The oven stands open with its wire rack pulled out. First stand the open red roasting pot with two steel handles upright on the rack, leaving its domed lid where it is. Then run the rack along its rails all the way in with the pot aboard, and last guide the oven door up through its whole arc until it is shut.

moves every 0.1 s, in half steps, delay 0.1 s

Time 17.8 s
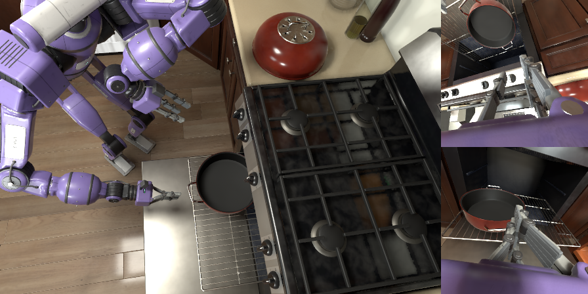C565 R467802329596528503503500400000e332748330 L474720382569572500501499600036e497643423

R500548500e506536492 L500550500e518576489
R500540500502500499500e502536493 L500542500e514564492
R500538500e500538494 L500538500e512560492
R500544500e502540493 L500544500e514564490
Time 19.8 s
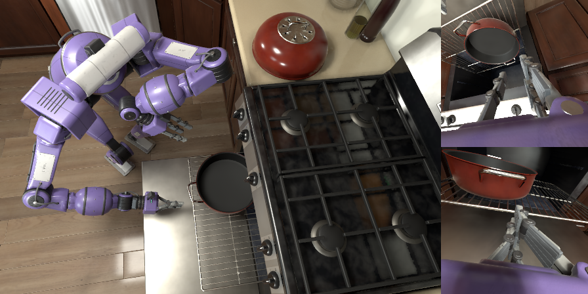C565 R468841329596527503503500400000e333786324 L474759382570572500500500600036e506691412

hold
hold
hold
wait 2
R515504502
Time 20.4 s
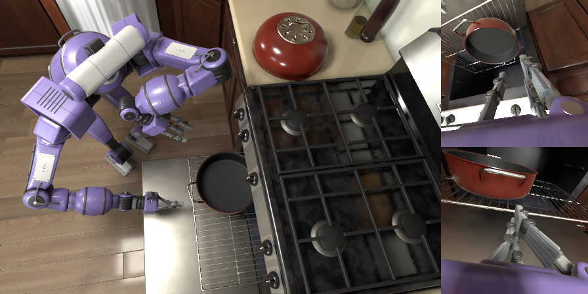C565 R468841329596527503503500400000e333786324 L474759382570572500500500600036e506691412

R533508505
R546510508501500502500
R548510507
R545506506
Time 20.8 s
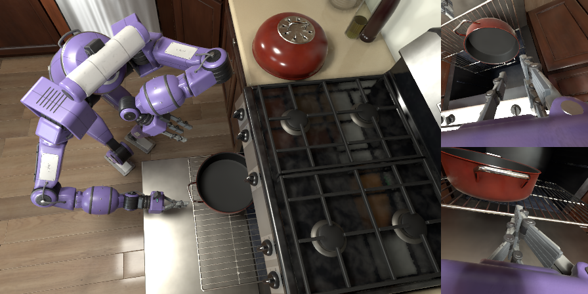C565 R477842330596528503504500400000e339794328 L474759382570572500500500600036e506691412

R541504505
R552500508
R576502510
R598502514
